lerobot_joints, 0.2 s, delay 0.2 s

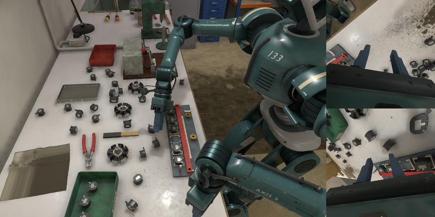R joints 83 30 -100 100 -97 42 93, 474 22 892, 17 56 -81, -32 -74 -59, 39. L joints 84 81 -81 115 90 -93 -11, 379 381 963, 0 0 -100, 71 70 0, 49. Torso joints 388. Base. Camera 504 659 1568, -6 -74 -67, -100 8 -1
{"right_j1.pos": 83.2, "right_j2.pos": 29.9, "right_j3.pos": -100.1, "right_j4.pos": 100.0, "right_j5.pos": -97.2, "right_j6.pos": 41.9, "right_j7.pos": 93.2, "right_grip.pos": 36, "left_j1.pos": 83.6, "left_j2.pos": 80.5, "left_j3.pos": -81.3, "left_j4.pos": 114.7, "left_j5.pos": 90.0, "left_j6.pos": -92.8, "left_j7.pos": -11.4, "left_grip.pos": 45, "t1.pos": 387.5, "forward.pos": 0.0, "left.pos": 0.0, "turn_left.pos": 0.0}

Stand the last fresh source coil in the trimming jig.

{"right_j1.pos": 86.3, "right_j2.pos": 25.8, "right_j3.pos": -107.2, "right_j4.pos": 109.6, "right_j5.pos": -130.1, "right_j6.pos": 49.0, "right_j7.pos": 100.7, "right_grip.pos": 36, "left_j1.pos": 83.6, "left_j2.pos": 80.5, "left_j3.pos": -81.3, "left_j4.pos": 114.7, "left_j5.pos": 90.0, "left_j6.pos": -92.8, "left_j7.pos": -11.4, "left_grip.pos": 45, "t1.pos": 387.5, "forward.pos": 0.1, "left.pos": -0.1, "turn_left.pos": 0.0}
